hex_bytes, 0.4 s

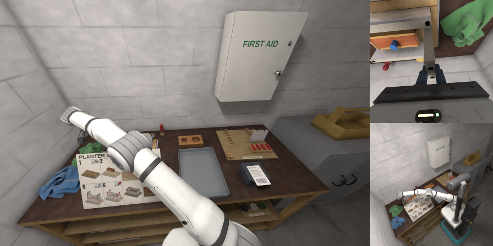R -487 475 568, -5 83 55, -100 0 -9, 19. Base. Head -5 36. Camera 704, 0 59 81, 100 0 0

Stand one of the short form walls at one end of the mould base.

92A8029C8800800800FFF800800800800800
